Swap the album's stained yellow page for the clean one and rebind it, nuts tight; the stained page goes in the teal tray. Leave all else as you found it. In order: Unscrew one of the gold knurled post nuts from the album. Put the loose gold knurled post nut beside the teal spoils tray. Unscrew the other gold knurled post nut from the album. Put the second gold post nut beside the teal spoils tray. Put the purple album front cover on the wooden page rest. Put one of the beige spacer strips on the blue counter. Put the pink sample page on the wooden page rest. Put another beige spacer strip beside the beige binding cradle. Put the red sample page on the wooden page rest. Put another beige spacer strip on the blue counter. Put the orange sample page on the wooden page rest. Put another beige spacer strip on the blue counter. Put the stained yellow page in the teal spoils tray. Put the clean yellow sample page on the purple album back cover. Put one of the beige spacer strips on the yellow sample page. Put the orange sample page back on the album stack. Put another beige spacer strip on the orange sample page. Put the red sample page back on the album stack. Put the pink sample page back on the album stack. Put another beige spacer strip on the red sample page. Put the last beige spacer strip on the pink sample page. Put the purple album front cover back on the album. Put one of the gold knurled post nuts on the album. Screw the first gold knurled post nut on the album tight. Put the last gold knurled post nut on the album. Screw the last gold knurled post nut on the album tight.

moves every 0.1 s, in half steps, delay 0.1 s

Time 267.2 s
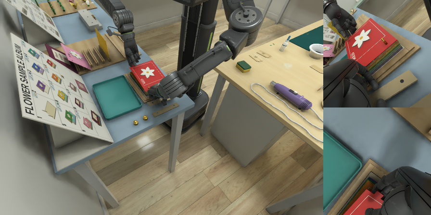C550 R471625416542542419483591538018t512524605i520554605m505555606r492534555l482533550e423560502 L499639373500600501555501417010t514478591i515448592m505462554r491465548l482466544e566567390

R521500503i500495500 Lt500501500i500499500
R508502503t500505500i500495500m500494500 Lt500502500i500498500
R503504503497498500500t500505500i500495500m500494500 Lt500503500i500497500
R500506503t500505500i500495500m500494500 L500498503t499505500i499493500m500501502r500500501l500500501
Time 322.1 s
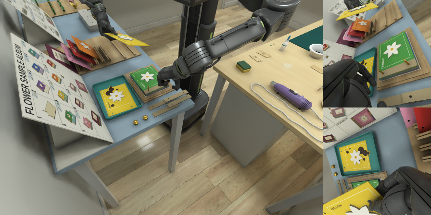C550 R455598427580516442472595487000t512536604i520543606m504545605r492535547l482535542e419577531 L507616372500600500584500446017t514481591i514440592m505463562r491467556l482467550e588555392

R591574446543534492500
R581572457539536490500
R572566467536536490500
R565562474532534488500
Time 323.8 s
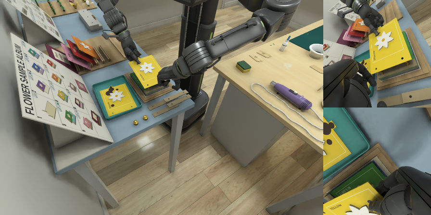C550 R474620415566530432490594532000t512536604i520543606m504545605r491536547l482535542e429584510 L507616372500600500584500446017t514481591i514440592m505463562r491467556l482467550e588555392

hold
hold
R500498506499500498500
R500500506
R500506506
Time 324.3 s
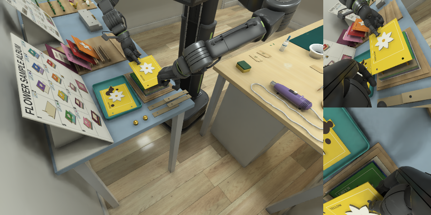C550 R474621415567530432491594533000t512536604i520543606m504545605r491536547l482535542e430585510 L507616372500600500584500446017t514481591i514440592m505463562r491467556l482467550e588555392

R498512504
R500516503
R500518503
hold
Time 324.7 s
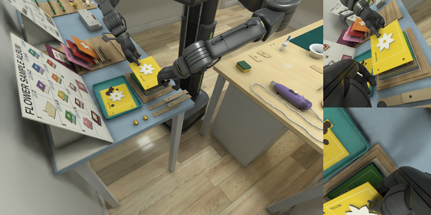C550 R474623415567529432491594532000t512536604i520543606m504545605r491536547l482535542e430585510 L507616372500600500584500446017t514481591i514440592m505463562r491467556l482467550e588555392

hold
hold
hold
R500506503 L513520518498514501500
R500514503 L523542533497530503500
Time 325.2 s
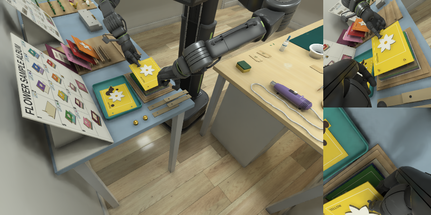C550 R474624415567529432491594532000t512536604i520543606m504545605r491536547l482535542e430586510 L507616372500600500584500446017t514481591i514440592m505463562r491467556l482467550e588555392

R501520504i494479488 L533560545497542503500
R501520504t505527485i495484492m500488493 L537564553497546503500
R500512503t502510496i498494498m500496498 L538566554497548503500
R500502503t500499500i500501500m500501500 L537562550495546504500
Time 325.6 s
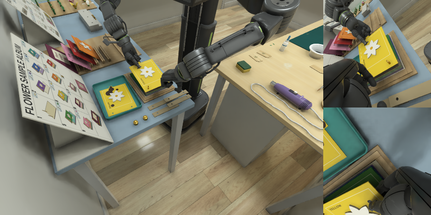C550 R474627415567529432492594532000t512536604i520543606m504545605r491536547l482535542e431587511 L512624377498600499572500431017t514481591i514440592m505463562r491467556l482467550e589557393

R501496502t500499500i500501500 L527546538497534503500
R501492502t500499500i500502500m500501500
R501490502t500499500i500502500m500502500
R500490503500502503500t501495500i500506500m500506500r500499501l500499501
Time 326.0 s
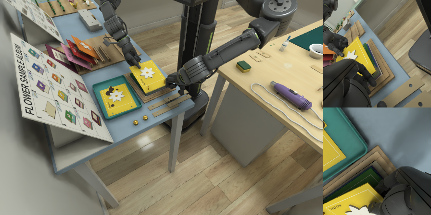C550 R474627415567530432491594532000t511533605i520545606m504547605r491536547l482535542e431587510 L516633383496600497557500418017t514481591i514440592m505463562r491467556l482467550e590560393

R497494515506518516500t501491500i500509500m500509500r500500503l501498502
R496498527512534529500m501507500r500500504l500499503
R493504535517544538500r500499502l501498504
R493508535520542538500r500498504l500499505e491478487
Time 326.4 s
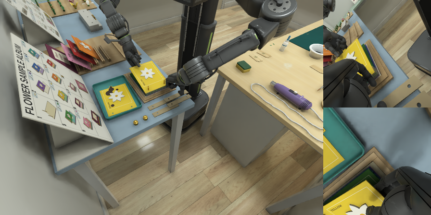C550 R474627416560536428487592536015t512526605i520553606m504555605r491536550l482534544e430586511 L516633384496600498556500417017t514481591i514440592m505463562r491467556l482467550e590560393

R492512528520532533500e495472475
R493520522521520524500i500500499r500499504e497468469
R493526514516510515500m500499500r500500502e499476474
R495528512l501500501
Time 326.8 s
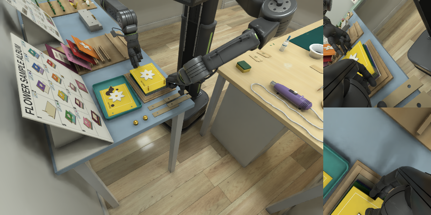C550 R472629421537553424479585549018t512524604i520555606m505557605r491534554l482533549e429582509 L516633384496600498556500417017t514481591i514440592m505463562r491467556l482467550e590560393

R495520515
R488506520
R480488525499502498500
R465472524496502495500
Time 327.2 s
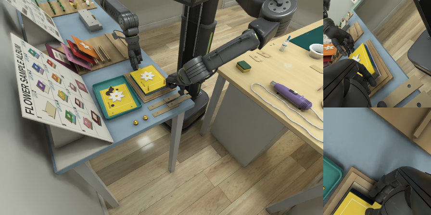C550 R470633423534557425477582552018t512524605i520555605m505555605r491534555l482533550e428581508 L516633384496600498556500417017t514481591i514440592m505463562r491467556l482467550e590560393

R437470509487502488500m500499500
R408476494475504480500
R378482486460504471500e480514585
R361482487450506469500
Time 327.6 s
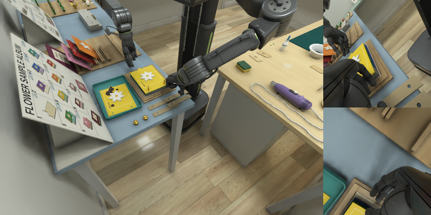C550 R462629424536551422482586548018t512524605i520555605m505555605r491534555l482533550e424579515 L516633384496600498556500417017t514481591i514440592m505463562r491467556l482467550e590560393

R352472505440508470500
R353460528435510476500
R365448557432510485500
R379440580431510493500
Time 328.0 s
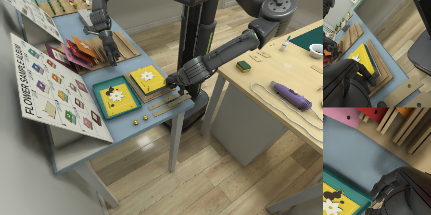C550 R441624423539520410499598522017t512524605i520555605m505554605r491534555l482533550e422582531 L516633384496600498556500417017t514481591i514440592m505463562r491467556l482467550e590560393

R397436601436510502500
R410436616441510511500
R423438629447510519500
R431444635452508527500
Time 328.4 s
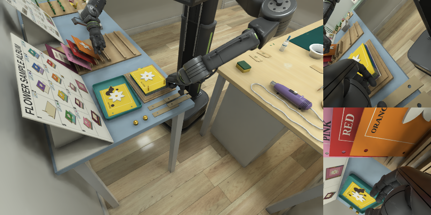C550 R423614436535487407502599487017t512524605i520555605m505554605r491534555l482533550e423583553 L516633384496600498556500417017t514481591i514440592m505463562r491467556l482467550e590560393

R435456640460508537500
R433470641468506543500
R426492639478504551500
R419514630487502559500
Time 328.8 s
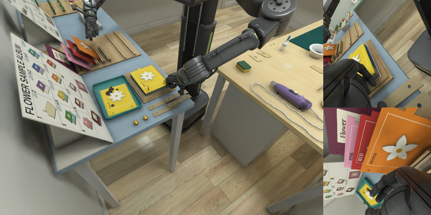C550 R411606458534473410484593466017t512524605i520555605m505554605r491534555l482533550e430581574 L516633384496600498556500417017t514481591i514440592m505463562r491467556l482467550e590560393

R410542611499500564500
R405568586510500567500
R402590560520500564500
R406600538527500559500
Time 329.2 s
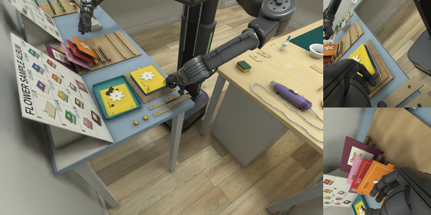C550 R397611476542483411455581463017t512524605i520555605m505554605r491534555l482533550e436582582 L516633384496600497556500417017t514481591i514440592m505463562r491467556l482467550e589560393

R433578520522500541500
R465546509
hold
hold
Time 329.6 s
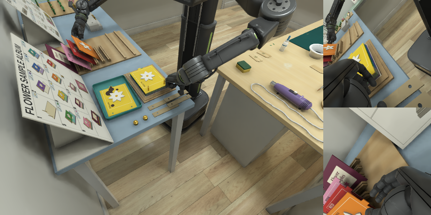C550 R385624481544504410435570471017t512524605i520555605m505554605r491534555l482533550e435586576 L516633384496600497556500417017t514481591i514440592m505463562r491467556l482467550e589560393

R501502502
hold
hold
hold
hold
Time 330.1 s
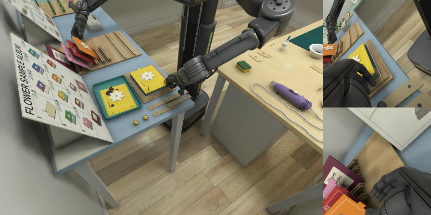C550 R384625481544505410434570472017t512524605i520555605m505554605r491534555l482533550e435586576 L516633384496600497556500417017t514481591i514440592m505463562r491467556l482467550e589560393

R503498500 L503500500
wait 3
R511498485498498501500 L503518500
R520498468 L503536500
R528498455 L503548500
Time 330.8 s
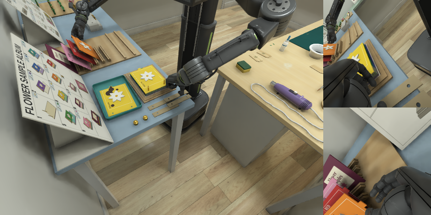C550 R385625480544505410434569472017t512524605i520555605m505554605r491534555l482533550e435586576 L516634384496600497556500417017t514481591i514440592m505463562r491467556l482467550e589560393

R529498451498498501500 L502548499t500497500i500503500e482514497
R531498453 L500534500t501495500i501505500
R530498456t500503500i500498500m500497500 L501518502498500501500i501505500
R521498469t500505500i500496500m500495500 Li501505500
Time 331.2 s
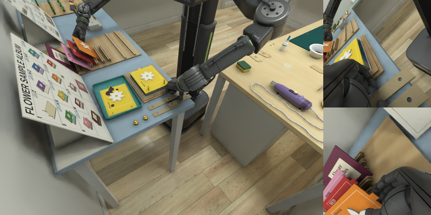C550 R390625471545505411434569471016t512525605i520554605m505554605r491534555l482533550e434588573 L516642383496600498556500417011t515477591i515444592m505463562r491467556l482467550e587563393

R511500482t500505500m500495500 Li501505500
Rt500505500i500496500m500495500 Lt500498500i501505500
R500502497t500505500i500496500m500495500 Lt499501499i500502499
R500502500t500505500i500496500m500495500 Lt500497498i500503498m500500498r500500498l501500499
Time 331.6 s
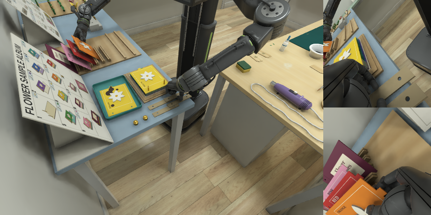C550 R391625469545505411434569471006t513530605i520550605m505548605r491534555l482533550e434588572 L516642384496600497556500417009t515477591i515447593m505463562r491467556l482467550e587563393

R500502500t500505500i500496500m500495500 Lm500500497l501500498
R500502500t500505500i500496500m500499500 Lt501495498i501504498r500500497
R499498498t500500499i500495500 Li501505498m500500497l500500498
R495486497t500508497i499497499m500495497 Lr500500498l500500498
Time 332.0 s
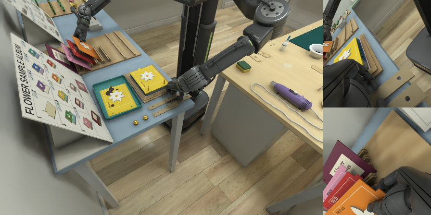C550 R391626469545505411434569471000t513534605i520545605m505546606r491534555l482533550e434589571 L517642383496600497556500417009t515477591i515447592m506463559r491467553l482467548e587563393

R490470495t502522490i497492496m499488494r500500498l500500498 Lm500500497r500500498
R488458495t505534481i496487493m498483490 Lr500500498l501499498
R486454493t506536477i496484491m499482488r500500497l501500498 L501498502
R490466495t506535478i497483491l501500498 L501488502m500500498r500499498
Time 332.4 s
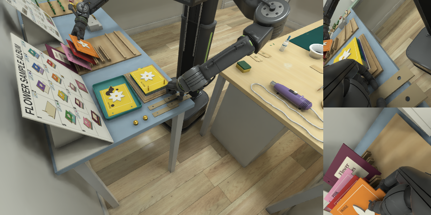C550 R390621467545505411434569471000t512536604i518545605m505544605r491534554l482533548e432587571 L517642383496600497556500417009t515477591i515447592m506463556r492467551l482467545e587563393

Rm498482489r500500498 L500476503
Ri496483491r500500498l500500498 L495458504l500499499
R501496502i495484491r500500498l500500498 L488446505
L474438506502500499500
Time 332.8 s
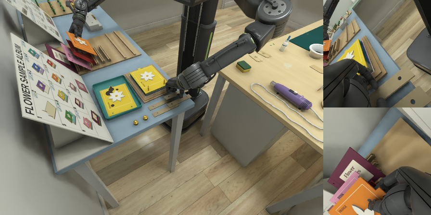C550 R388618467545505411434569471000t513536604i520545605m505543605r492534551l482533546e431585571 L516638384496600497556500417009t515477591i515447592m506463554r492466549l482466544e588561393

Rr500500498l500501498 L460432508
L442436510505500496500r500499499
L428444511503502495500
Rt504534478r500501499l500501499 L422462516
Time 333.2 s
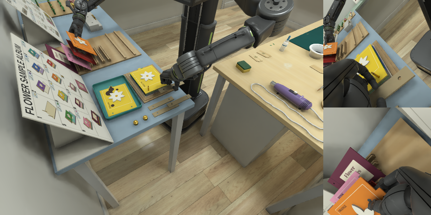C550 R388618467545505411434569471000t513536604i521544605m506544605r492533549l482534544e431585571 L508627385498600499556500417009t515477591i515447592m506463554r492465549l482465544e584559391

L424478522502502496500e432502485
L435494529
L450504534502500499500
Rr500501499l500501499 L469504529
